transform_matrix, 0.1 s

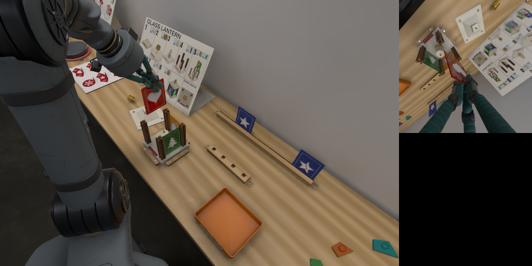R 601 119 1060, 45 -28 -85, 53 85 0, 7. Base. Camera 81 -138 1490, 64 14 -76, 24 -97 2
matrix: -0.719 0.532 0.447 0.601 0.453 0.847 -0.278 0.119 -0.527 0.002 -0.850 1.060; gripper: 0.007
base: 0.000 0.000 0.000

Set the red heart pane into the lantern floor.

matrix: -0.696 0.574 0.432 0.594 0.490 0.819 -0.298 0.128 -0.525 0.004 -0.851 1.049; gripper: 0.000
